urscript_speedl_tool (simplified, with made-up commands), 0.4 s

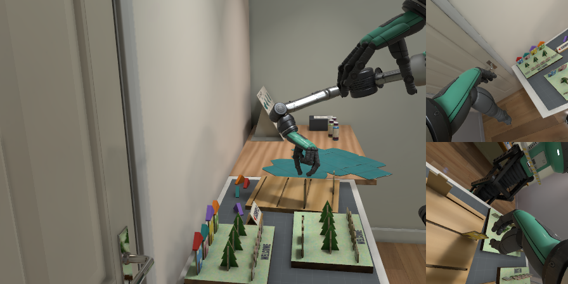R 289 472 1363, -11 97 -23, 89 -1 -46, 15, tips 15 32 124, 24 62 125, 6 62 125, -10 40 66, -21 39 60. L 296 115 779, 0 100 0, 98 0 -19, 96, tips 15 12 123, 21 -106 124, 4 -106 125, -13 -107 122, -28 -104 102. Base. Camera 621, -1 25 97, 100 4 0

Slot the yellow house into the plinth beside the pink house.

right: speedl(in_tool([0.026, -0.004, 0.010, -0.08, -0.04, -0.32]), a=5)
right: rq_move(214)
right: set_thumb([0.000, 0.000, 0.000])
right: set_index([0.000, 0.000, 0.000])
right: set_middle([0.000, 0.000, 0.000])
right: set_ring([0.000, 0.000, 0.000])
right: set_little([0.000, 0.000, 0.000])
left: speedl(in_tool([0.000, 0.000, 0.000, 0.00, 0.00, 0.00]), a=5)
left: rq_move(0)
left: set_thumb([0.000, 0.000, 0.000])
left: set_index([0.000, 0.000, 0.000])
left: set_middle([0.000, 0.000, 0.000])
left: set_ring([0.000, 0.000, 0.000])
left: set_little([0.000, 0.000, 0.000])
set_base([0.000, 0.000, 0.000])
